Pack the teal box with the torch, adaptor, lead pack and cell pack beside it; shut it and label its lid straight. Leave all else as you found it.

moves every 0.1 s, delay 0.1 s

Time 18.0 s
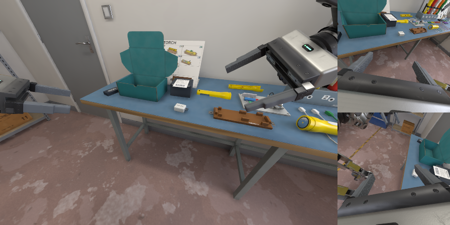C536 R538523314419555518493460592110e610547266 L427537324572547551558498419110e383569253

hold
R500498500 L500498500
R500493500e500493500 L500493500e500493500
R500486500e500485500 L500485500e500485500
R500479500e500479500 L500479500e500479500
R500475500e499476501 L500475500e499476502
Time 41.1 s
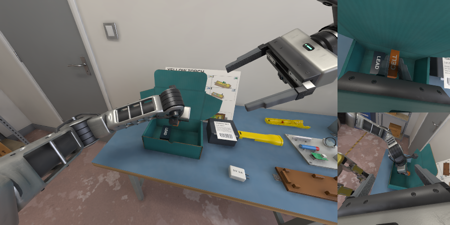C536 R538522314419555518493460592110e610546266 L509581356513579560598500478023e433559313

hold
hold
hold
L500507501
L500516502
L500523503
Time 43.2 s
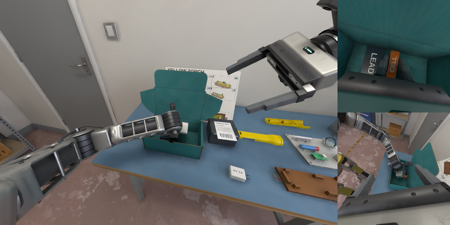C536 R538524314419555518493461592110e610547265 L509601358514579560598500478030e432567308

R520537493493507501495 L498456496500500500497
R522542492492508500500 L495450495500501500500
R523544492492508500495 L489450495500502500490
R523544491492508501500 L476457498502504500500
R523545491492508501496 L464466503503507499491
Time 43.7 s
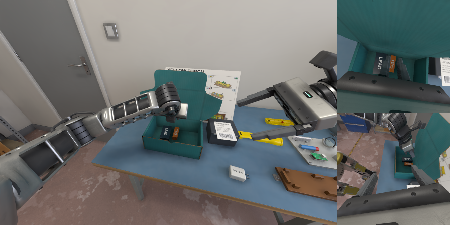C536 R550546310421557522508474596094e617557248 L505575356516578560597499476019e431558313

R523545491491508500500 L457473506503509498500
R524545491491507500495 L455477508503510498497
R524544491492507500500 L454480513504511498500
R523544491492508500496 L454483517504512498495
R522542492492508500500 L456486522505514498500
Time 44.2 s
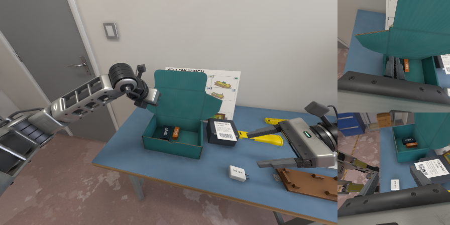C536 R562568306423559523520488597085e622560227 L484563360527574561592499461003e406551305

R521539493493507500500 L458489526505515497500
R516530494494505500500 L460492529506515497500
R510520496496504500500 L464494529506514497500
R505510498 L473496523504511498500
L482497515503507499500
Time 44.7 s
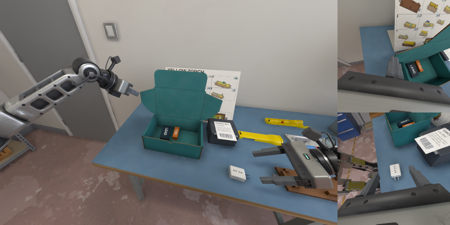C536 R571587302425562525532500595081e623559217 L460557375549566558577499436000e390546292

L491499507502504500500
L497500502501501500500
hold
hold
R494508501
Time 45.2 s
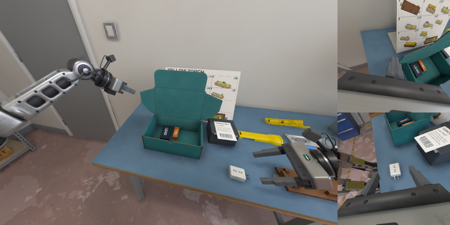C536 R572587302426562525532500595081e623559217 L457556378552564557574500432000e389546291

R489517503
R485522504
R484523505
R485522504
R487520504500500500500
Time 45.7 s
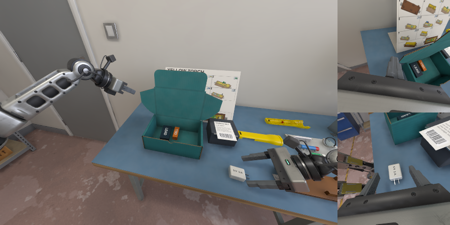C536 R565597304425562525532500595081e620564219 L457556378552564557574500432000e389546291

R489517504
R491513503
R495507502500500500500
hold
hold
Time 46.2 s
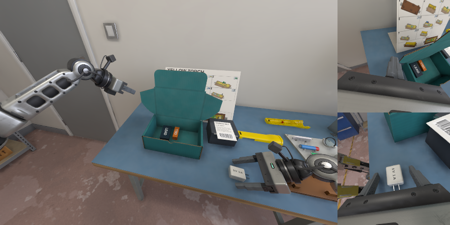C536 R560603305425561525532500595081e617570221 L457556378552564557574500432000e389546291

R500500500500500500460
R500500500500500500460
R500500500500500500467
hold
hold
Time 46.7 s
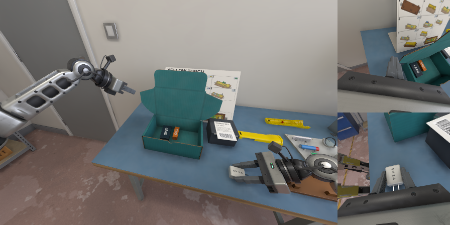C536 R560603305425562525532500595039e617570221 L457556378552564557574500432000e389546291

hold
R502490499
R504480499
R504470501500502500500
R502465504499505500500
R495470510498510500500
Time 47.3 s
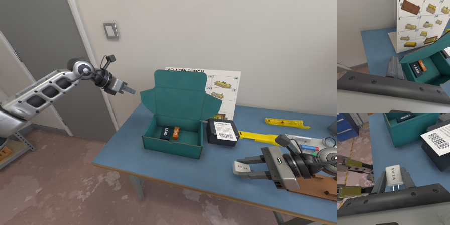C536 R562594305426562527534500594039e619566221 L457556378552564557574500432000e389546291

R487479517498515499500
R483485520498517499500
R483487520498518499500
R483488520498518499500
R483488520498518499500
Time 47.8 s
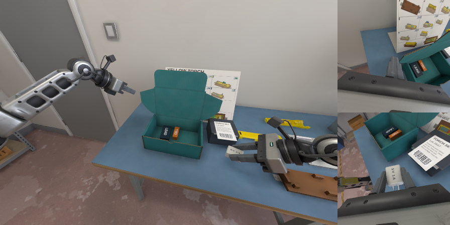C536 R554584315438565544559503580039e620565226 L457556378552564557574500432000e389546291

R484489520498518499500
R484490519497518500500
R484490520497518500500
R485491520498518499500
R485492519498518499500
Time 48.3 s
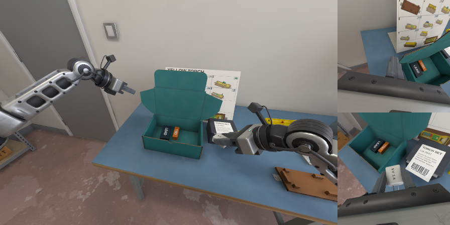C536 R545578326456568559582505556039e613569241 L457556378552564557574500432000e389546291

R484493518498518499500
R485494519497519499500
R485495519497518499500
R484496518498518499500
R484496517498518498500
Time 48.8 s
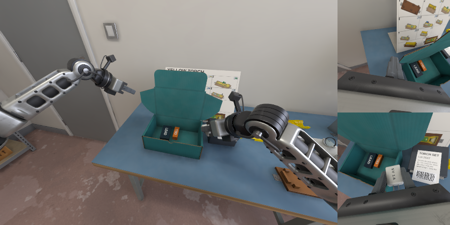C536 R537575336479572567597505525039e600572260 L457556378552564557574500432000e389546291

R485497517498518498500e470492530
R485498518498518499500e474485529
R484499517498517499500e475481528
R484500517497517499500e474480527
R484500517497518499500e472478525
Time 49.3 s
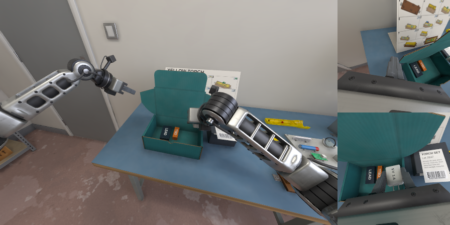C536 R529574345504575566600503491039e584567276 L457557378552564557574500432000e389546291

R485501516498517499500e472478522
R487510516499515499500e477481516
R490520516499512499500e482484512
R495522512499507500500e491489507
R499519507e500493503
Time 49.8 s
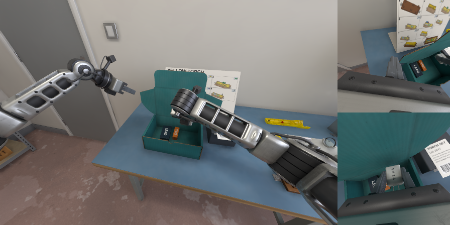C536 R522580354523576560593500464039e571556287 L457556378552564557574500432000e389546291

R500511502e503497500
R501503501500500500500
hold
R500500500
R499501500
R499507500e502499500
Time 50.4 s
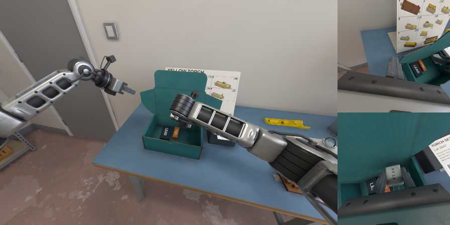C536 R522584356524577560593500463039e571555288 L457557378552564557574500432000e389546291

R500515502e503495501
R501522503e503495501
R501525503e501497501
R500523502e501497501
R500519501e501496501
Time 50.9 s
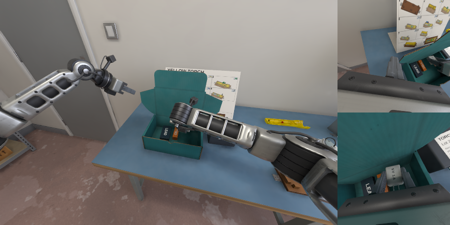C536 R522593356524577560593500463039e571553288 L457557378552564557574500432000e389546291

R500517500
R500515500
R500513500
R500511501500500500510
R500506501500500500507
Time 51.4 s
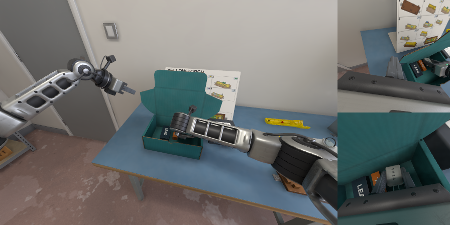C536 R522602357524577560593500463039e571554288 L457556378552564557574500432000e389546291

R500504500
hold
hold
hold
R500490500
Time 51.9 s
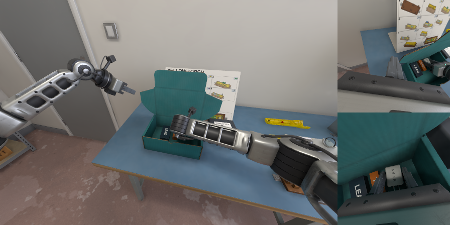C536 R522603357524577560593500463046e571555288 L457556378552564557574500432000e389546291

R500479500
R500466499
R500458496
R502452493500501500500
R508454490500502500503
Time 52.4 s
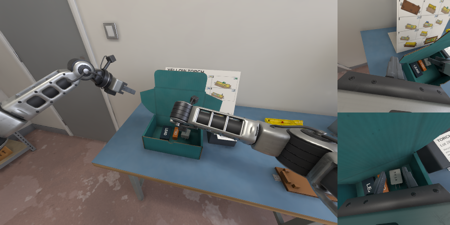C536 R522587356524577560593500463046e573549289 L457556378552564557574500432000e389546291

R524467486500506501500e521482497
R539483482499509501505e531482492
R548495480499511501500e536487487
R550500480499511501500
R551503480499511501500
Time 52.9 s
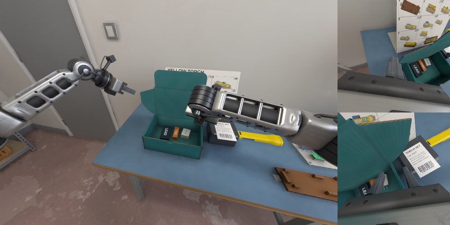C536 R540575347530577556587502451051e585539286 L457557378552564557574500432000e389546291

R551503480499512501504
R550503480499512501500
R550503480499511501500
R550503480499511501500
R550502480499511500505
